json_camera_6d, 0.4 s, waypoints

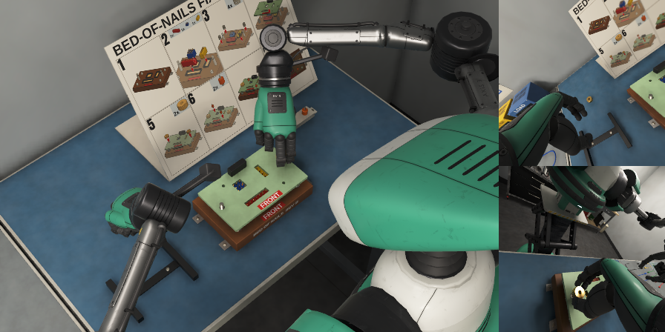R 66 -26 1357, 2 66 75, 3 75 -66, 18, tips 15 28 125, 24 60 126, 7 62 125, -10 42 56, -22 42 51. L -169 112 1192, 6 62 78, 66 56 -49, 32, tips 15 -23 124, 24 -71 125, 7 -70 125, -10 -40 66, -22 -39 60. Camera 1156, -1 -61 -80
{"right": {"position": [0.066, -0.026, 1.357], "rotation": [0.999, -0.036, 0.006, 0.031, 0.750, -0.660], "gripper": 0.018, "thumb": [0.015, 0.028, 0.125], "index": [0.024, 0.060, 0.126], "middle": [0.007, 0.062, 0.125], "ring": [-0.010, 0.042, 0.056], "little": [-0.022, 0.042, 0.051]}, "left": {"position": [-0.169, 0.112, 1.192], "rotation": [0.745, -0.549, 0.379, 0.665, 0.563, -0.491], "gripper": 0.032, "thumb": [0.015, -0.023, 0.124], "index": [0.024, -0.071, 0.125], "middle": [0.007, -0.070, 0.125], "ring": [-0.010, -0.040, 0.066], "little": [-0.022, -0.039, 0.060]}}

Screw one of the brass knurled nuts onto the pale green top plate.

{"right": {"position": [0.067, -0.024, 1.360], "rotation": [0.999, -0.035, 0.006, 0.030, 0.750, -0.660], "gripper": 0.003, "thumb": [0.016, 0.041, 0.121], "index": [0.023, 0.055, 0.124], "middle": [0.006, 0.055, 0.123], "ring": [-0.010, 0.042, 0.056], "little": [-0.021, 0.041, 0.051]}, "left": {"position": [-0.169, 0.112, 1.192], "rotation": [0.745, -0.549, 0.379, 0.665, 0.563, -0.491], "gripper": 0.033, "thumb": [0.015, -0.023, 0.124], "index": [0.024, -0.071, 0.125], "middle": [0.007, -0.071, 0.125], "ring": [-0.010, -0.040, 0.066], "little": [-0.021, -0.039, 0.060]}}
